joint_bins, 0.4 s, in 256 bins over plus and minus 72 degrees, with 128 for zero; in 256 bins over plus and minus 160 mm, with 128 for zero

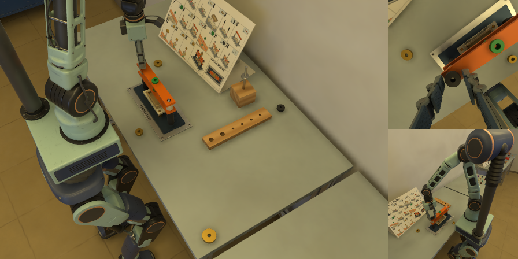R joints -22 11 14 129 -5 41 -119, 316 197 170, -1 -2 -100, -36 -93 2, 38. Torso joints 376. Base. Camera -43 -794 1168, 29 51 -81, 86 -51 -1

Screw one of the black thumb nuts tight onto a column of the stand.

136 128 137 129 125 127 76 34 128 128 128 128
